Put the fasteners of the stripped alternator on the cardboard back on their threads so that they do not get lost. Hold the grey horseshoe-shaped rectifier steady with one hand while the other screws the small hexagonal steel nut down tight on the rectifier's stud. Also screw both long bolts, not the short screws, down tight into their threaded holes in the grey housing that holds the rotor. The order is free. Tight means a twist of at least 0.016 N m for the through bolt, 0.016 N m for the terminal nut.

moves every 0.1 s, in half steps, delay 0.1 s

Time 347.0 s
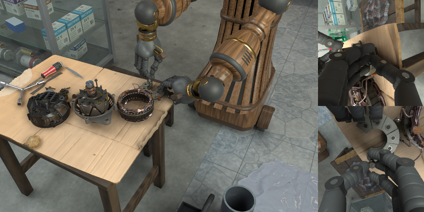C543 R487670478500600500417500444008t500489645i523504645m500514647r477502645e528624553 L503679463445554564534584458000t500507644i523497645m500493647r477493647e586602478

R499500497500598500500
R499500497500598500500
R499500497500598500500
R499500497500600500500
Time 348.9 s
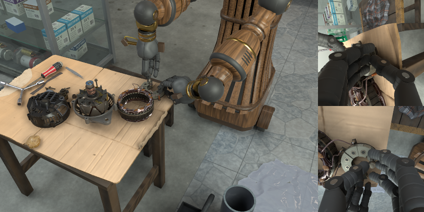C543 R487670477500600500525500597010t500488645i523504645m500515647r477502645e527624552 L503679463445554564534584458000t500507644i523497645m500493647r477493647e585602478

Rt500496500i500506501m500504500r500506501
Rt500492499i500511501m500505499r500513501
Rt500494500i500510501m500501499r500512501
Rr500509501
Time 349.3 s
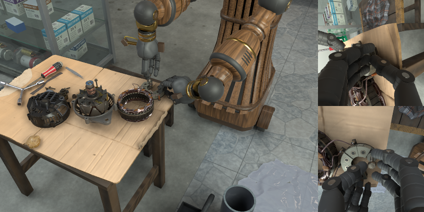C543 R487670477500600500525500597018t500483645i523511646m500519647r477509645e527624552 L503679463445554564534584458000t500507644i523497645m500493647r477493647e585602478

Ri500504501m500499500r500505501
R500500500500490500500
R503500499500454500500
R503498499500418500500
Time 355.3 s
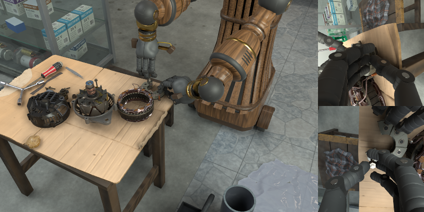C543 R487670479500600500463500407008t500489645i523503645m500515647r477504645e528624553 L503679463445554564534584458000t500507644i523497645m500493647r477493647e586602478

R501500498500598500500
R501500498500598500500
R501500498500598500500
R501500498500598500500
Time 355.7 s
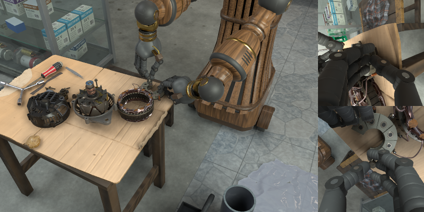C543 R487670478500600500409500458008t500489645i523503645m500515647r477504645e528624552 L503679463445554564534584458000t500507644i523497645m500493647r477493647e586602478

R499500497500598500500
R498500499500598500500
R498500499500598500500
R498500499500598500500
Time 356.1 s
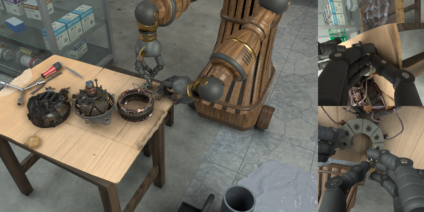C543 R487670478500600500405500531008t500489645i523503645m500515647r477504645e528624552 L503679463445554564534584458000t500507644i523497645m500493647r477493647e585602478

R498500499500600500500
R500500500500600500500
R499500502500598500500
R499500502500598500500
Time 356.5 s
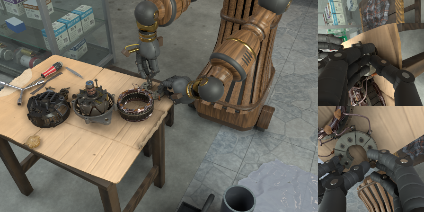C543 R487670477500600500453500588008t500489645i523503645m500515647r477504645e528624552 L503679463445554564534584458000t500507644i523497645m500493647r477492647e585602478

R497500501500598500500
R497500501500594500500m500492497
R500500500500560500500
R500500500500522500500
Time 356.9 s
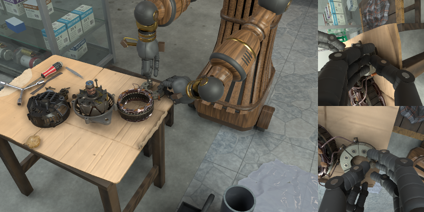C543 R487670477500600500521500598008t500489645i523503645m500515647r477504645e528624552 L503679463445554564534584458000t500507644i523497645m500493647r477492647e585602478

hold
Lt500499500i500499501m500503499r500503499
Rt500505498m500494498
Rt500502499m500498499 Li500499500
Rt500499500i500501500m500501500r500501500
Rt500498500i500502500m500502500r500502500
Rt500497500i500504500m500503500r500504500
Rt500496500i500505500m500504500r500505500
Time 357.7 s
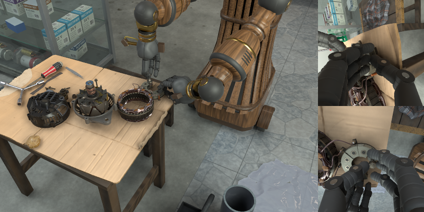C543 R487670477500600500526500597011t500488645i523503645m500517647r477505645e528624552 L503679463445554564534584458000t500507644i523496646m500493647r477492647e585602478

Rt500492500i500513501m500506500r500511501
Ri500512501m500502499r500510501
Ri500509501m500499499r500508501
Ri500505501m500498500r500504501
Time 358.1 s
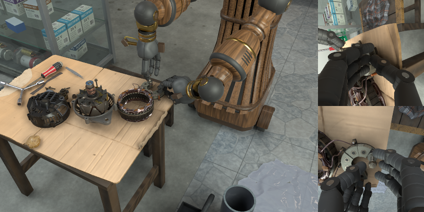C543 R487670477500600500525500597022t500482645i523514646m500521647r477515645e528624552 L503679463445554564534584458000t500507644i523496646m500492647r477492647e585602478

R500500500500494500500
R500500500500462500500
R502498501500424500500m500499500
R502498501500406500500r500501500
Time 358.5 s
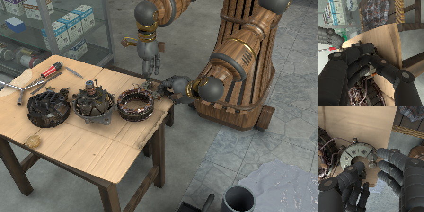C543 R487670477500600500513500599022t500480645i523519647m500520647r477518646e528624552 L503679463445554564534584458000t500507644i523496646m500492647r477492647e585602478

R502500501500402500500
R502500501500402500500
R502500501500402500500
R502500501500402500500
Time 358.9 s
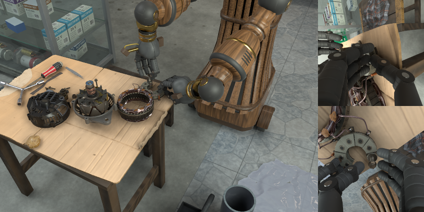C543 R487670478500600500443500582022t500479645i523519647m500519647r477519646e528624552 L503679463445554564534584458000t500507644i523496646m500492647r477492647e585602478

R502500501500402500500
R500500500500402500500
R500498500500400500500
R499498502499400502500
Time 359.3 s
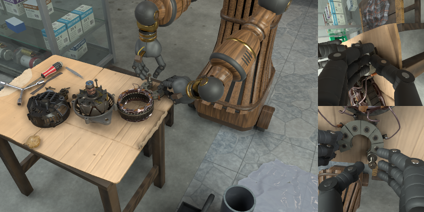C543 R487670478500600500402500520022t500479645i523519647m500519647r477519646e528624552 L503679463445554564534584458000t500507644i523496646m500492647r477492647e585602478

R501500503500402500500
R501500503500402500500
R499500502500402500500
R497500501500402500500
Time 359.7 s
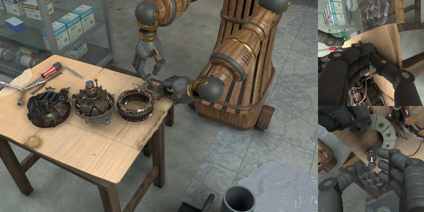C543 R487670478500600500415500447022t500479645i523519647m500519647r477519646e528624553 L503679463445554564534584458000t500507644i523496646m500492647r477492647e585602478

R497498501500402500500
R499498502500402500500
R500500500500402500500
R498500499500402500500
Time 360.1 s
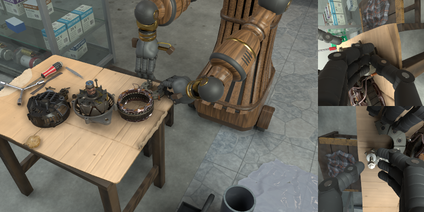C543 R487670478500600500475500403022t500479645i523519647m500519647r477519646e528624553 L503679463445554564534584458000t500507644i523496646m500492647r477492647e585602478

R497500501500402500500
R497500501500402500500
R498500499502402501500
R498500499502402501500
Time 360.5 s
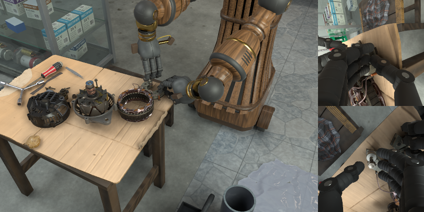C543 R487670478500600500548500412022t500479645i523519647m500519647r477519646e527624553 L503679463445554564534584458000t500507644i523496646m500492647r477492647e585602478

R499500497500402500500
R499498497500400500500
R500498500500400500500
R500500500500402500500
